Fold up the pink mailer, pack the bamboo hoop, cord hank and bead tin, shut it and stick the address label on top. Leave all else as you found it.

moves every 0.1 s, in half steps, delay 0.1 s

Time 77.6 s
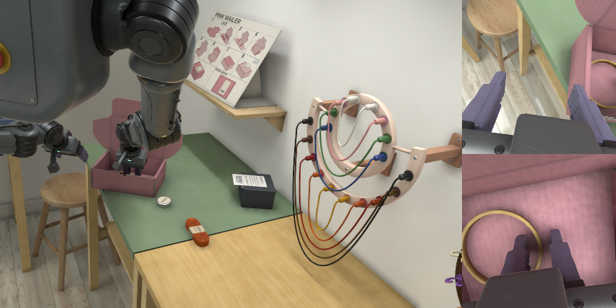C525 R435679552502596528600501492034e467588462 L387657542505571571600500492077e328603436

hold
hold
hold
R502492499
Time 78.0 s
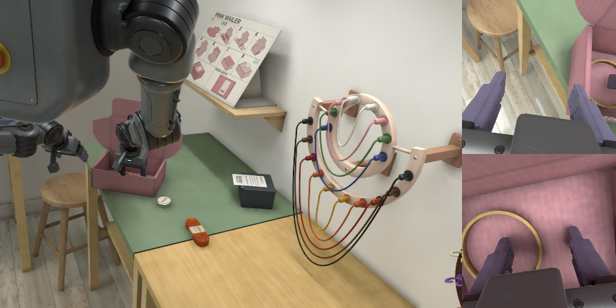C525 R435679552502596528600501491066e467588462 L387657542505571571600500492077e328603436

R500458489
R497422477e540532461
R498408470500498500500e537530458
R508410468e524530455
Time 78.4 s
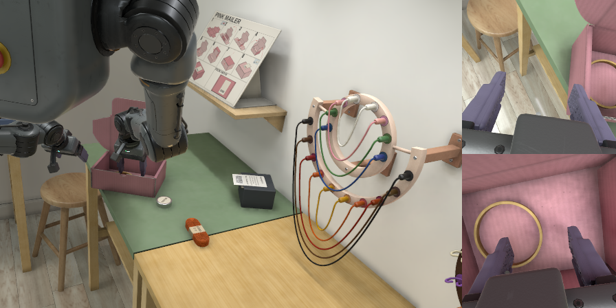C525 R435667549502596528600501491066e472593457 L387657542505571571600500492077e328603436

R529436455504492500500
R551466441509486501500
R567488432511482500500
R572496434511480500500
